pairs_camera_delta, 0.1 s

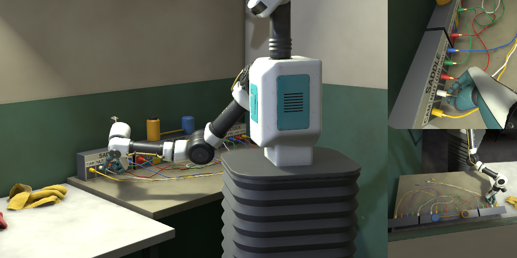R -345 156 2136, -71 58 40, 66 34 68, 0, tips 13 36 125, 16 55 126, 6 44 72, -9 41 64, -22 39 58. Base. Camera 1442, -1 -98 -20

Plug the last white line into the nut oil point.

position x=-1 y=+0 z=+0 rotation rx=-0.1 ry=+0.0 rz=+0.0 grip=+5 thumb thumb_x=+2 thumb_y=-6 thumb_z=+0 index index_x=-1 index_y=+9 index_z=+0 middle middle_x=+0 middle_y=+0 middle_z=+1 ring ring_x=+0 ring_y=+0 ring_z=+1 little little_x=+1 little_y=+0 little_z=+1
